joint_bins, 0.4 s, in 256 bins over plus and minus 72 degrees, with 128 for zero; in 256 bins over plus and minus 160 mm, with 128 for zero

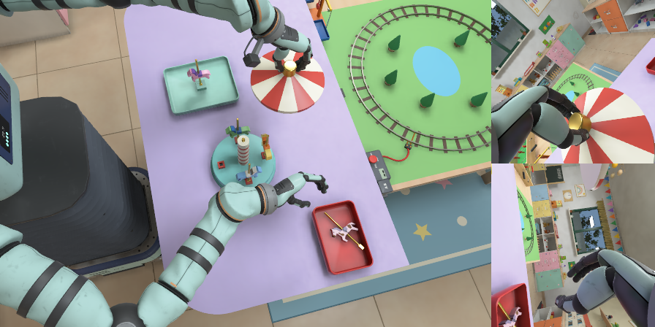R joints 58 58 -60 92 8 -50 67, 679 -272 156, 65 -33 -68, 75 46 48, 33, tips 13 17 104, 18 62 105, 4 63 105. L joints 98 14 -48 43 75 -92 67, 683 -20 292, 0 0 -100, -100 9 0, 23, tips 13 -21 104, 18 -57 105, 4 -56 105. Torso joints 240. Base. Camera 473 -443 934, 9 34 -94, 97 -25 1

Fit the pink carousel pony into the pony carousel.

135 132 124 157 141 110 119 109 128 128 128 128 128 128 128 128 128 128 128 128 128 128 128 128 24 128 128 128 128 128 128 128 128 128 128 128 128 128
